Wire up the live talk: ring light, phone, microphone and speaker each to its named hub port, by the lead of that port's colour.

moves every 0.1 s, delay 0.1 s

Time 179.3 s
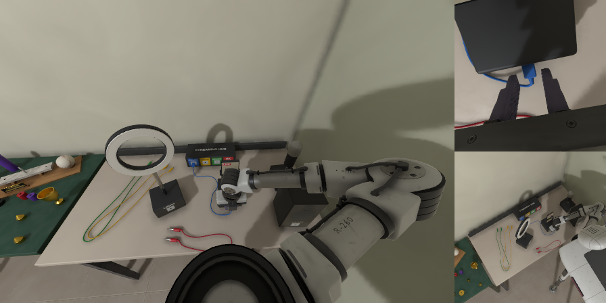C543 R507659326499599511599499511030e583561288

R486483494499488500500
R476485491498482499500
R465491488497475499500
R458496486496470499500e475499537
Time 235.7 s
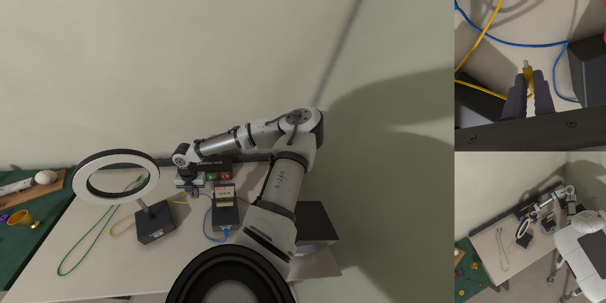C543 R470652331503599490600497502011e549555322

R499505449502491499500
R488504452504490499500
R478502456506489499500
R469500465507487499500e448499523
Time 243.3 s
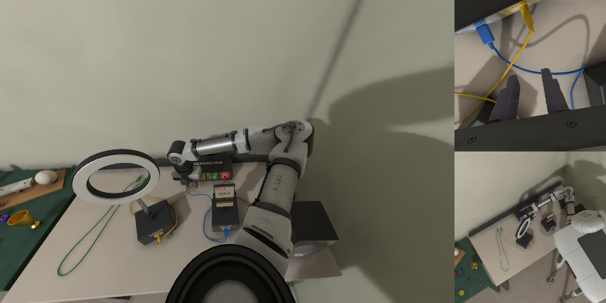C543 R461652347501600506600500492030e545565326

R449497515501506500500e452506518
R449496511500506500500e453503514
R457495508499504501500
R469495506498502500500
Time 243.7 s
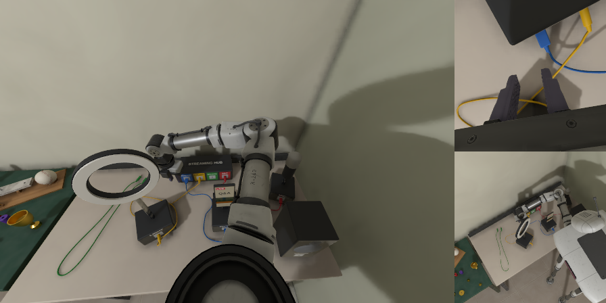C543 R440651354501600507599500483030e526568334

R483496504
hold
hold
hold
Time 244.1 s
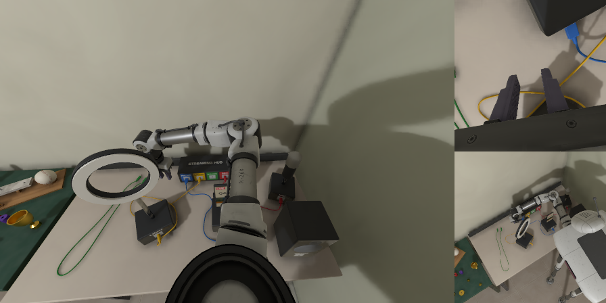C543 R431649356501600505598500481030e517570336

hold
B502504500
B504512500
B507522500
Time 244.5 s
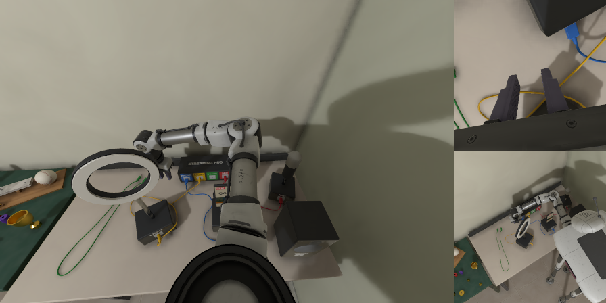C543 R431649356501600505598500481030e517570336

B510529500
B511533500
B511534500
B511532499
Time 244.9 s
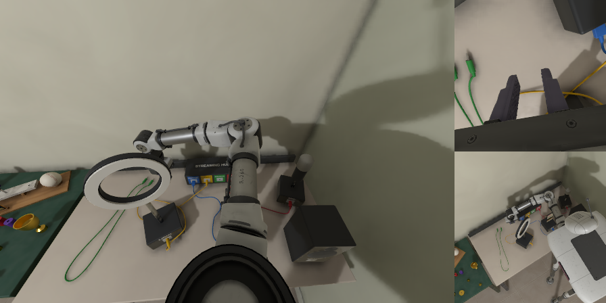C543 R431649356501600505598500481030e516570336

B509526499
B506517500
B502507500
hold
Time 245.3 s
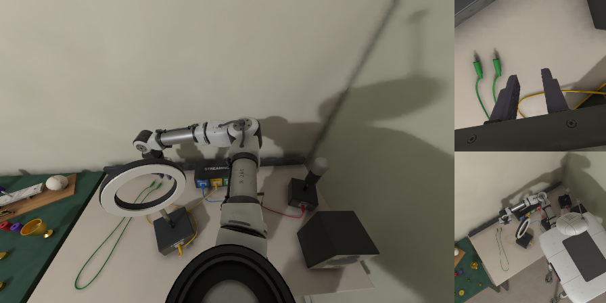C543 R431649356501600505598499481030e518570335

hold
hold
hold
hold
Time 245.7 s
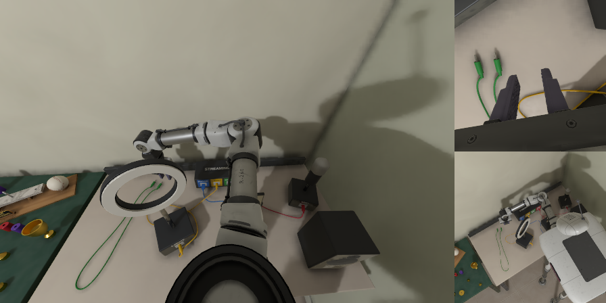C543 R431649356501600505598500481030e517570336

R500500500
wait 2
R490507501501502500500
R479515503502503500500
R468522504503505499500
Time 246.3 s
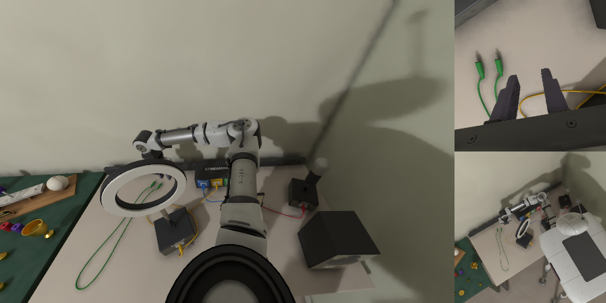C543 R430650356501600505598500480030e516571336

R463525505504506499500e459513502
R471524504503504500500
R483521502502502500500
R493513501
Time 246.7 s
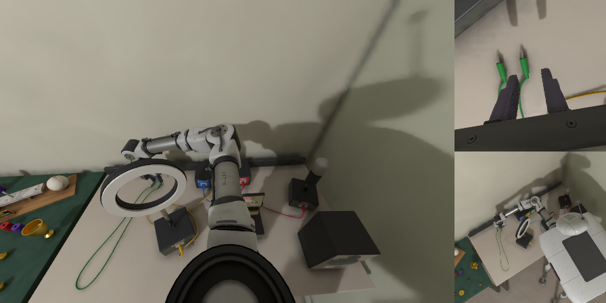C543 R416661358503600509596500473030e499578337

R498505500
hold
hold
R501511501500502501500
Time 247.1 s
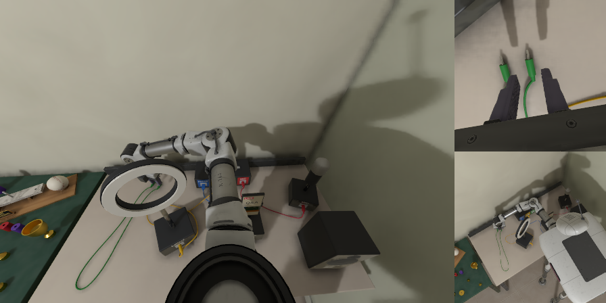C543 R415664358503599510596500473030e499579337

R501522501500503501500
R501523500500502500500
R500517500e497506499
R500509500
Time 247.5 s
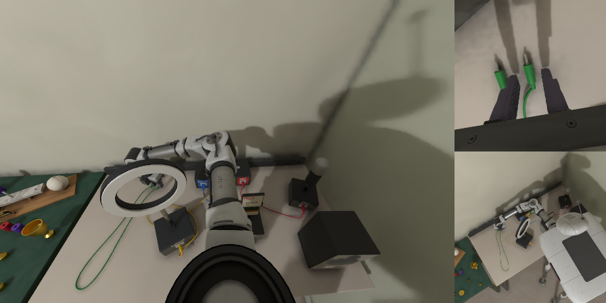C543 R415671358503599510595500470030e498584336

hold
hold
R500502499500500500470
hold
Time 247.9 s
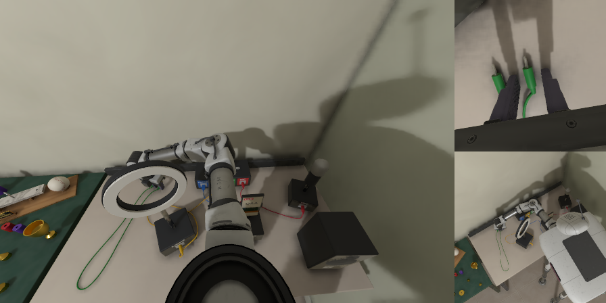C543 R415674358503599510595500470029e497585337

hold
hold
R500502500
hold
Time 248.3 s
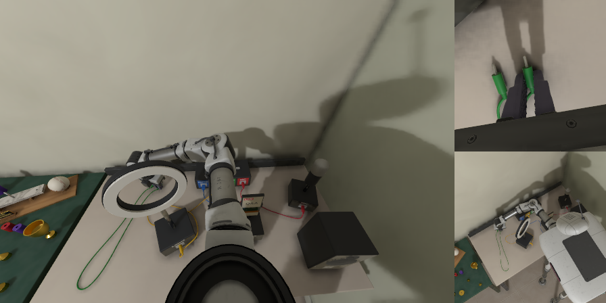C543 R415674358503599510595501470011e497585337

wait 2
R507490499500498500500
R515477499500495500500
R526468497500493500500
R535467494500493500500e540475499
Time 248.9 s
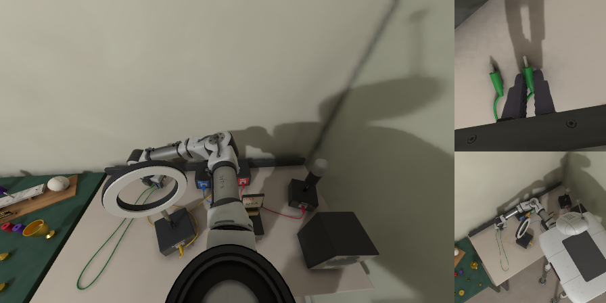C543 R418669358502599511596501473011e502582337

R542470493499494501500e545474496
R545474492499494501500e550476492
R547479491499495500500e550482489
R548482491500496500500e548484486
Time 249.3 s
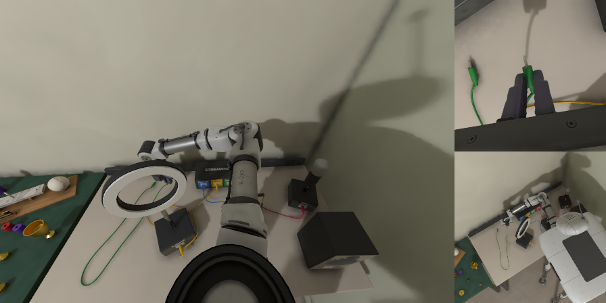C543 R435656355500599511599502483011e521572335

R549484492500496501500e549485482
R550486492499495501500e550486478
R550488494499494500500e547489476
R550491496499492499500e544491474
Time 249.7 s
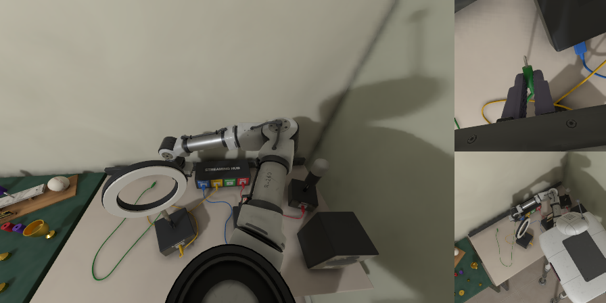C543 R456649352498599511599504490011e543565328

R550498493499492499500e541493472
R550505489499493499500e540497470
R550509487499494498500e537498469
R549511487499495498500e534498468
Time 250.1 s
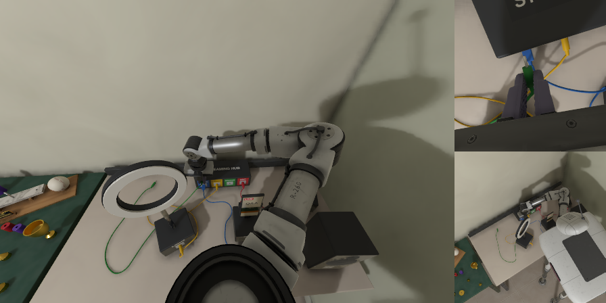C543 R480648348497600510600502502011e565562312

R548515490500497498500e532502468
R546519494500498499500e527504470
R536519499500498499500e518505479
R525516503e510504488
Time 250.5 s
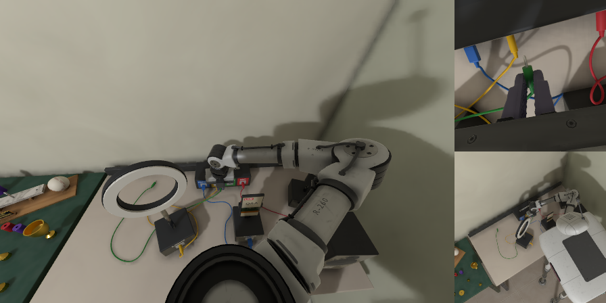C543 R500655345499600509600500507011e577564300

R512509503e505504495
R504503501
hold
hold
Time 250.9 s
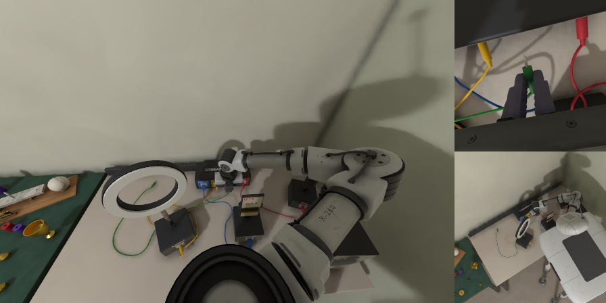C543 R505659346499600509600500508011e578565298

R504511508
R508521515
R506520514
R502511508
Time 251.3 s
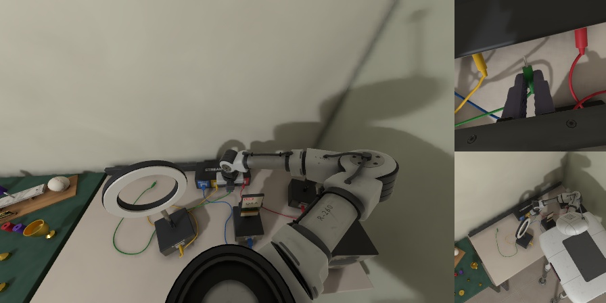C543 R507663349499600509600500508011e578568299

R500504504501499500500
hold
hold
hold
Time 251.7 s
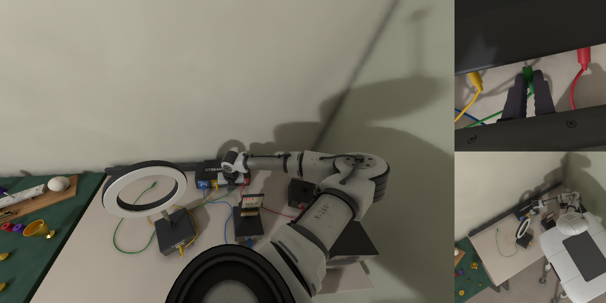C543 R507666351499599510600500509011e577571300

R500499501
R500499503
R500500504
R500500505
R500500505
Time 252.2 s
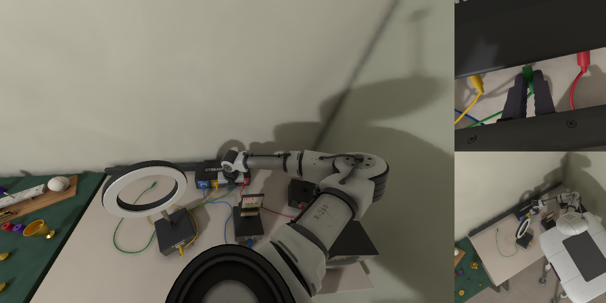C543 R507666352499599510600500508011e577571301

R500500505e496497504
R500500506
R499500506
R499500506
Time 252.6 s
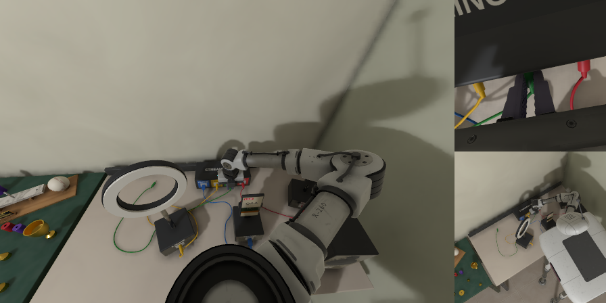C543 R507666354499600510600500509011e576570302

R499500508
R500500509
R500500508
R500500508
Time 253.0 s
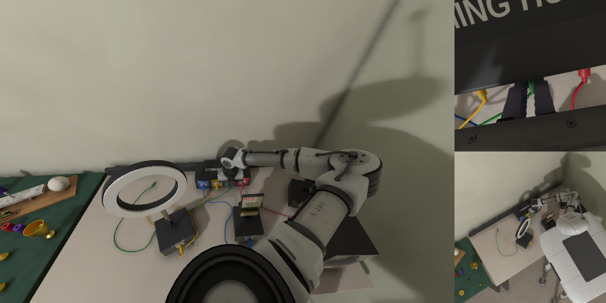C543 R507666356499600509600500508011e575571303

hold
hold
R500500503
R500500499
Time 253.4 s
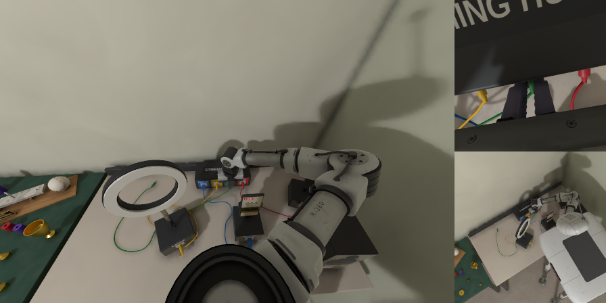C543 R507666356499600509600500508011e575571303

R500500498
hold
hold
R500499498499500500519
hold
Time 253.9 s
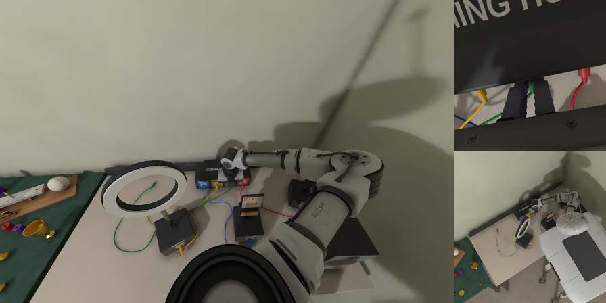C543 R507666355499599510600500508011e576571302

R500499498500500500500
hold
hold
hold
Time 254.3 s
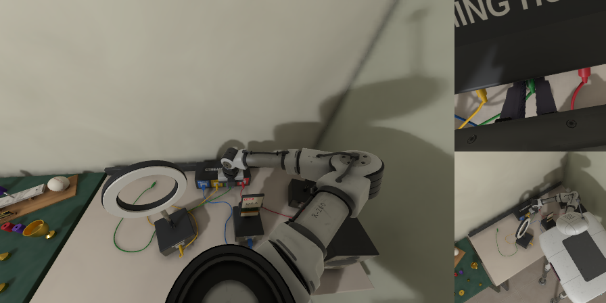C543 R507666355499599510600500508027e576571302

hold
hold
R500496500
R500489500
R497485499500501500500
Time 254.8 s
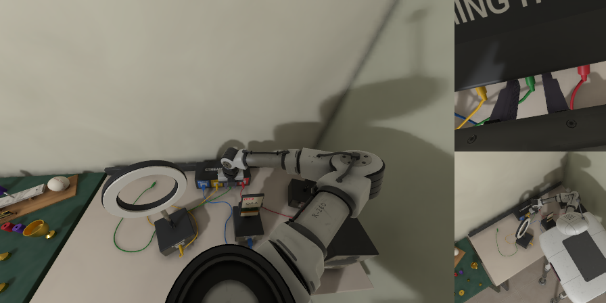C543 R507664355499599510600500508030e576569302

R493486498501502500500
R488487497501503500500e495490504
R483486497502503500500
R479485498502503500500
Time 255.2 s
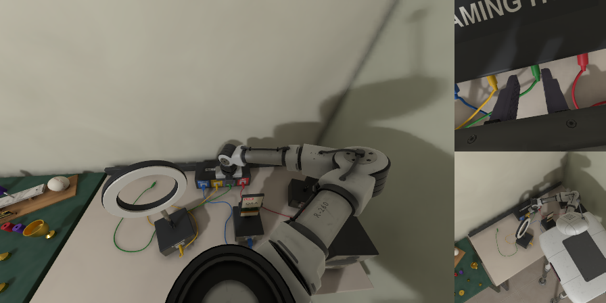C543 R503658354500599511600500505030e574565303

R477486498502504500500
R474486499502504500500
R469486501503504500500e483493517
R463486502503505500500e476492522
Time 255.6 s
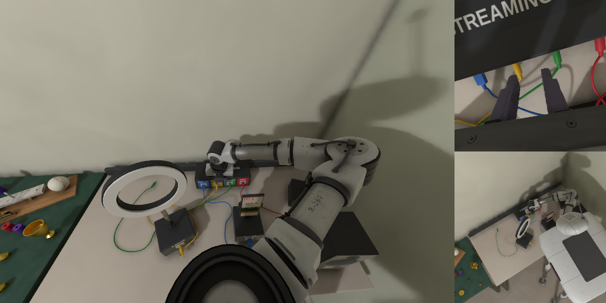C543 R494653353500599514600500500030e571564307

R455487502504505500500e468493527
R450491503504505500500e463498530
R449496504503506500500e460503530
R449501504503506500500e456506529
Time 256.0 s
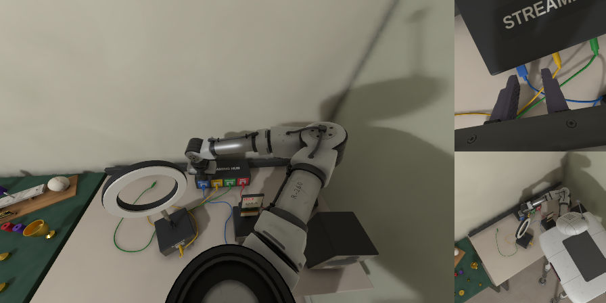C543 R476648354502598519600500493030e558562318

R449505503504505500500e453509527
R448509503504505501500e452511524
R449512504504505502500e453513520
R450513504504504502500e452515517
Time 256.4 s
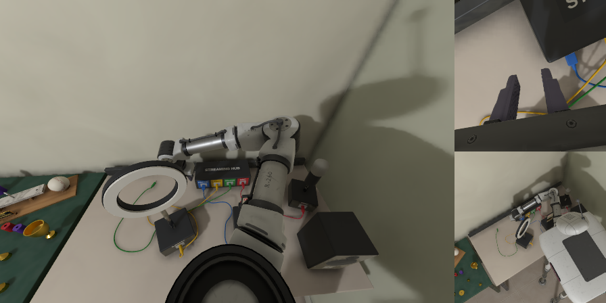C543 R451650356503597524599501483030e532567332

R450513505505503502500e452515514
R449513505506503503500e454513510
R449514506506504503500e453514507
R450514506506504503500e453514504
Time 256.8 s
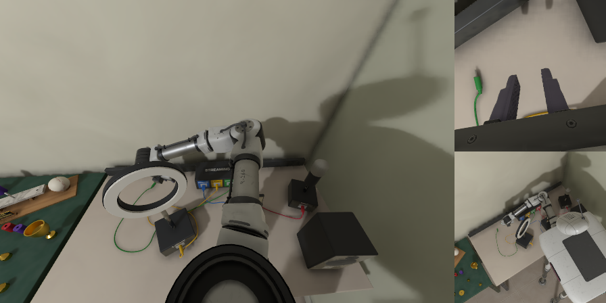C543 R431656357502595530598505479030e517571336

R450514506507503503500e451514501
R456514504506503502500
R467512503504502501500
R480508502502501500500
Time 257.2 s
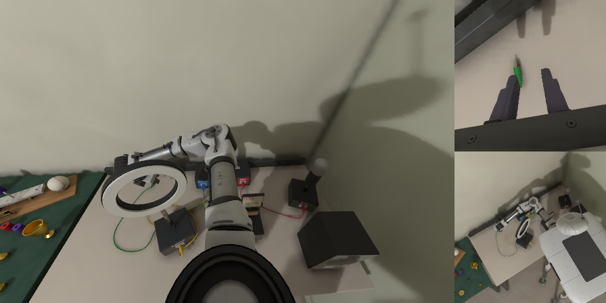C543 R411661359501592538596510474030e496577337

hold
R498500500
hold
hold
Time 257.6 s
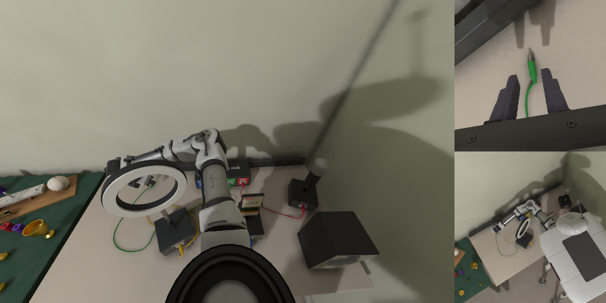C543 R405663359501592540596510473030e491580336

R500504501500501500496
R501508503
R501510503
R500510503501501500500
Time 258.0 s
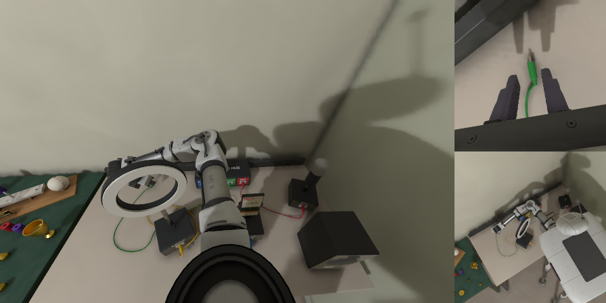C543 R405665360502592540596510472030e490581336

R500510502e496503499
R500510502
R500511501
R500512500
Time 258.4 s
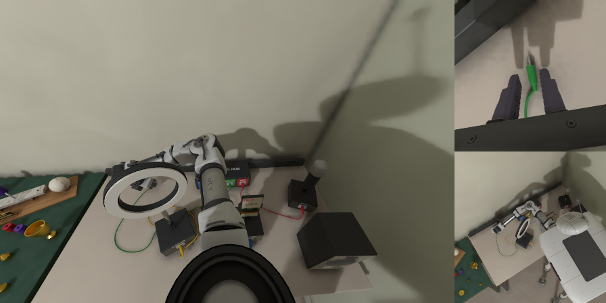C543 R405672361502591540595510471026e489585336

R500507501
R500504500
hold
R500502500500500500474
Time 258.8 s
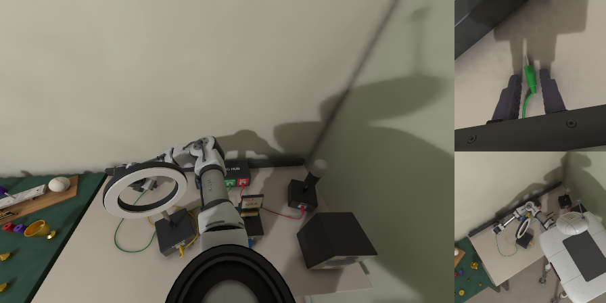C543 R405674361502591541595511471026e489587335

hold
hold
hold
hold
hold
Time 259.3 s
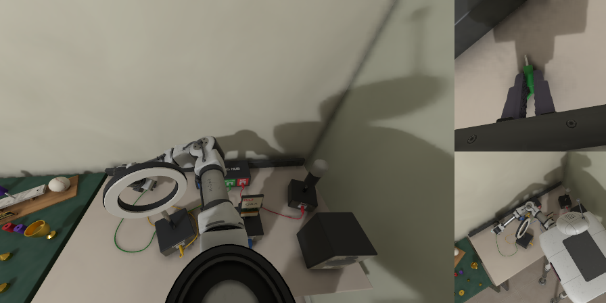C543 R405674361502591541595510471011e489587335

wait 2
R506489500499498501500
R514476499499497501500
R527467499498495501500e536476505
R538465498497494500500e545472503
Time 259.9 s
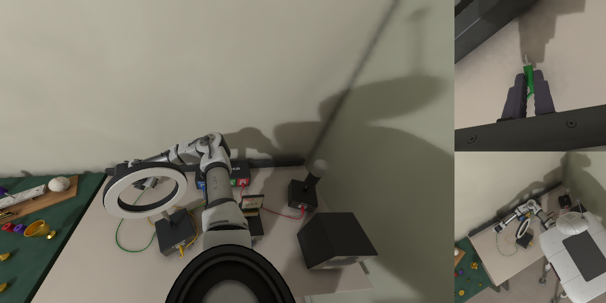C543 R411666361499592539596511476011e498581337

R545469497496493500500e551475500
R548474496496493500500e554479496
R551477497495494499500e556478491
R552480497495494499500e556481487
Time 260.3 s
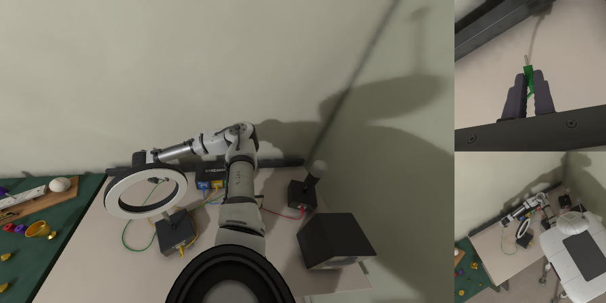C543 R429655360495594535598511484011e515574336

R553483496495494499500e556483483
R554484497495494499500e553486480
R554488497495494499500e553488476
R554489497495494500500e551489472
